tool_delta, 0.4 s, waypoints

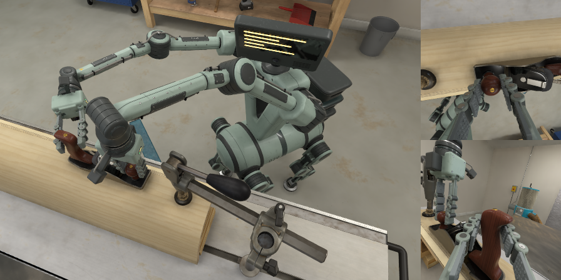R -369 566 371, 29 -2 -96, -96 0 -29, 38. L -214 610 316, -10 99 10, -97 -12 21, 35. Camera 826, -2 83 55, 100 2 0

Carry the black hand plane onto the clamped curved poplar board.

R498498501500502500462 L500499504499500501465
